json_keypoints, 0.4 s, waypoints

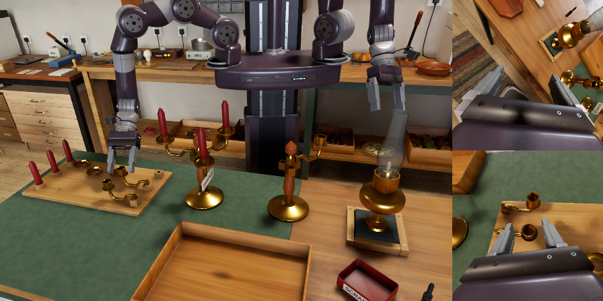R 379 -508 82, 75 0 -66, 1 -100 1, 57. L 301 311 236, 55 5 -83, 43 -87 23, 94. Base. Camera 1247 -93 633, -87 -8 -49, -6 100 -5
{"right": {"points": [288.2, -508.2, 160.3, 378.6, -469.9, 81.2, 379.0, -546.8, 81.9]}, "left": {"points": [234.4, 305.5, 335.8, 325.2, 261.7, 249.3, 276.2, 361.1, 222.6]}, "base": [0.0, 0.0, 0.000]}

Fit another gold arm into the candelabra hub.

{"right": {"points": [288.9, -508.2, 160.8, 378.3, -490.1, 80.8, 378.5, -527.0, 81.1]}, "left": {"points": [234.1, 305.1, 335.9, 324.9, 261.2, 249.5, 276.0, 360.6, 222.7]}, "base": [0.3, 0.2, 0.000]}
